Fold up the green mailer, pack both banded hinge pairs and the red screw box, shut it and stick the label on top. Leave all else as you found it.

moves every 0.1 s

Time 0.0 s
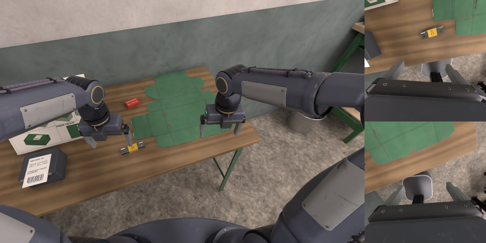C550 R532632347500600500600500506110e570539287 L441631334500600500600500506110e422537267 E497550

R500499499 L500499499
R500497499 L500497499
R500491499e500492501 L500491499e500492501
R500484499e500483501 L500484499e500483501
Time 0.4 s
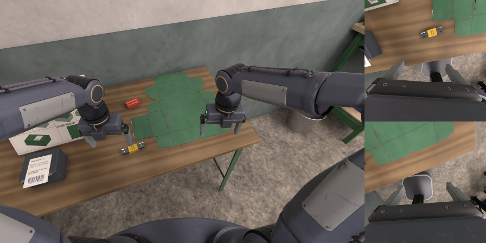C550 R532631347500600500600500506110e571540287 L441631334500600500600500506110e422538267 E497550

R500477499e500478500 L500477499e500478500
R500473499e500478498 L500473499e500479498
R500474499e500479499 L501474499e500479499
R500477499e500479500 L501477499e500479500
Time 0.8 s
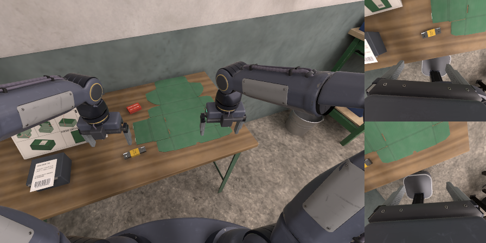C550 R532630347500600500600500506110e571540286 L441629334500600500600500506110e422538266 E497550

R501480499e500480501 L500480499e500479501
R500480499e500479501 L500480499e500479501
R500479499e500479501 L500479499e500479501
R500481499e500480501 L500480499e500480501
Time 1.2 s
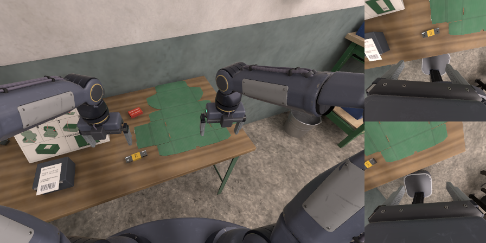C550 R532630347500600500600500506110e571540286 L441630334500600500600500506110e422538266 E497550

R500485499e499480503 L500484499e500480503
R500492499e499487503 L500492499e500487504
hold
hold
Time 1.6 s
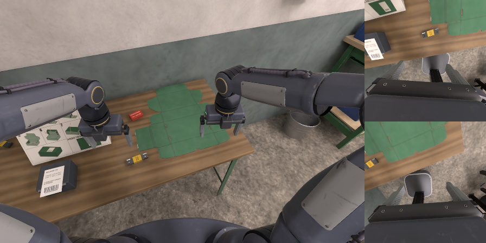C550 R532632347500600500600500506110e570539287 L441632334500600500600500506110e422537267 E497550

hold
hold
hold
B500495502
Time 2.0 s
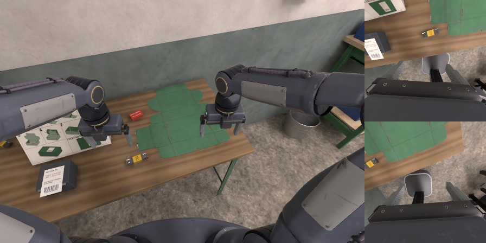C550 R532632347500600500600500506110e570539287 L441631334500600500600500506110e422537267 E497550

B501486507
B503474514
B504463520
B505453525
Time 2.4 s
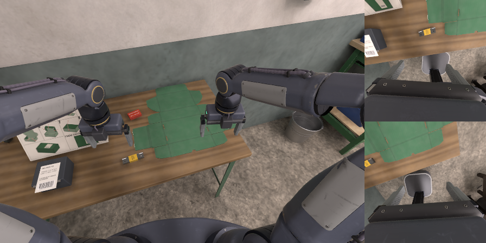C550 R533632347500600500600500506110e569539286 L442631334500600500600500506110e421537268 E497550

B506445529
B507438532
B507435534
B507433535
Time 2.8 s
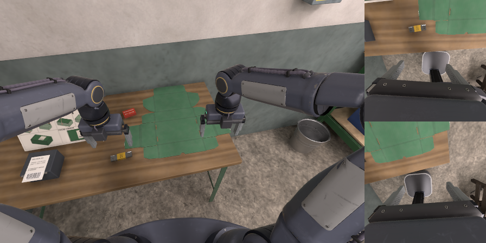C550 R532632347500600500600500506110e567539286 L441631334500600500600500506110e419537268 E497550

B507433535
R501499499 B507437533
B507443531
B506449528
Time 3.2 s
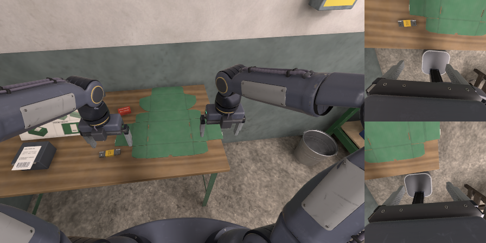C550 R532632347500600500600500506110e570539287 L441631334500600500600500506110e422537267 E497550

B504458522
B503469516
B502480511
B501492505
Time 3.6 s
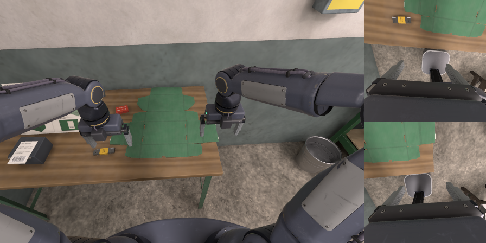C550 R532632347500600500600500506110e569539287 L441631334500600500600500506110e421537267 E497550

hold
hold
hold
hold
